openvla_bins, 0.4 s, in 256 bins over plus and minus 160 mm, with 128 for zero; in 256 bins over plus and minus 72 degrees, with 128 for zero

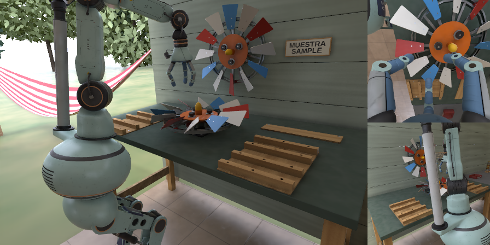R -2 -178 996, 7 94 35, 95 -17 27, 69, tips 0 -43 146, 37 21 147, -37 21 146. Base. Camera 390, -6 -95 -31

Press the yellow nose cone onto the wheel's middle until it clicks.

116 124 114 128 128 128 126 128 128 128 128 128 128 128 128 128 128 128 128
